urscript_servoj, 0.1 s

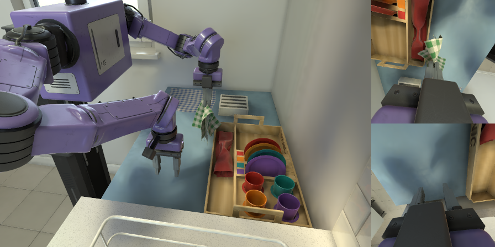R joints 82 66 71 130 -84 -87 3, 356 -220 912, 0 0 -100, 100 0 0, 48. L joints 60 24 115 104 -63 -136 33, 447 39 1011, 0 0 -100, -100 -1 0, 3. Torso joints 843. Base. Camera 512 -716 1405, -16 83 -54, 98 18 -2
servoj([1.4339, 1.1582, 1.2454, 2.2711, -1.4715, -1.5130, 0.0464]) # right
rq_move(125) # right
servoj([1.0556, 0.4106, 2.0055, 1.8212, -1.0982, -2.3781, 0.5719]) # left
rq_move(248) # left
set_torso([0.843])
set_base([0.000, 0.000, 0.0000])

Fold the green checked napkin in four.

servoj([1.0587, 0.4097, 2.0045, 1.8189, -1.0977, -2.3778, 0.5599]) # left
rq_move(246) # left
